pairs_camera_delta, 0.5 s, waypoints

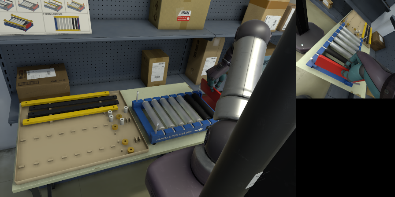R 333 -48 1067, 2 76 65, -94 24 -26, 0, tips 15 38 124, 17 55 125, 6 45 63, -10 43 56, -22 42 51. Base. Camera 710, 13 -80 -59

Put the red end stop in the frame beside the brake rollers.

position x=-2 y=+15 z=+11 rotation rx=+0.1 ry=+0.1 rz=+0.0 thumb thumb_x=+4 thumb_y=+23 thumb_z=-10 index index_x=+5 index_y=-23 index_z=-11 middle middle_x=+0 middle_y=-1 middle_z=+0 ring ring_x=+0 ring_y=+0 ring_z=+0 little little_x=+1 little_y=+0 little_z=+0
